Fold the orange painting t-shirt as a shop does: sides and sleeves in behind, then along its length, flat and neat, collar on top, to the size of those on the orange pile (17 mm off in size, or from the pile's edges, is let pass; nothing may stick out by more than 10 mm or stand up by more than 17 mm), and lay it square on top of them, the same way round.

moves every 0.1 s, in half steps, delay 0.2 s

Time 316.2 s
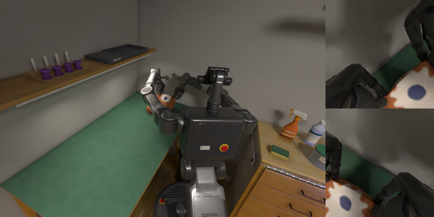C531 R539662574458587473526539588002t515535626i522552626m506553627r488547622l472549610e616621517 L509662586497598479453480414000t514463625i521449626m502446627r487453622l472451610e487624501

hold
L503498496
hold
R500496498 L501498496
R498496500500498500500e490490497 L497498495500498500500
R494496499e486486496 L493498495
R494498499500498500500e484488496 L491496495500496500500
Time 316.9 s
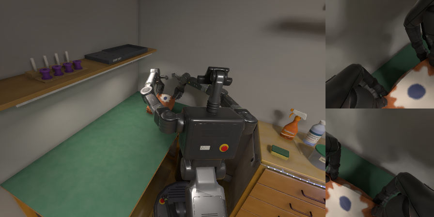C531 R538662574459587474525539589002t515535626i522552626m506553627r488547622l472549610e616621517 L508662586497598479453480414000t514463625i521448626m502446627r487453622l472451610e487624501

R492498501500496500500e480494495 L491498495
R494496503 L490496497500496500500
R494498501500496500500 L490498497500496500500
R494498501500496500500 L492496497502496500500
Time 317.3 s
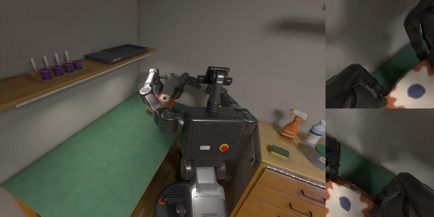C531 R536662575459587473523539589002t515535626i522552626m506553627r488547622l472549610e613619516 L506662586498598478455480413000t514463625i521448626m502446627r487453622l472451610e485624500

R496498499500496502500 L494498497502496500500
R498498500500496502500 L496498497500496500500
R498500500 L500498498
R500502500 L502502498
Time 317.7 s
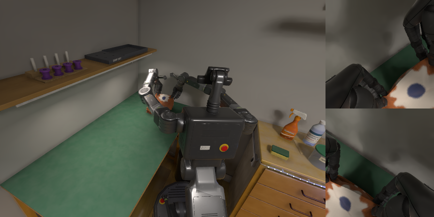C531 R535662575460587471521539590002t515536626i522552626m506553627r488547622l472549610e611619516 L504662586499598479457480412000t514463625i521448626m502446627r487453622l472451610e484624500

R500506498 L500506498
R502508498 L500508498
R502510498 L502510498
R502510500 L502510498
